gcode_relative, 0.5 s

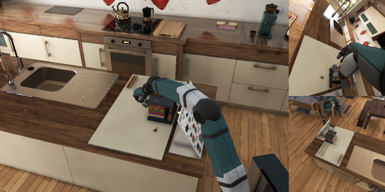R 301 -631 341, -10 -10 -99, 50 -86 4, 14, tips 17 26 107, 18 68 108, 6 43 74. Base. Camera 473 489 1227, -13 -80 -59, -98 18 -2

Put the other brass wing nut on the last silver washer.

G91 G1 X0.0 Y0.0 Z0.0 A0.0 B0.0 C0.0 S14.7
M100 (base) 112.3 -14.8 -15.4
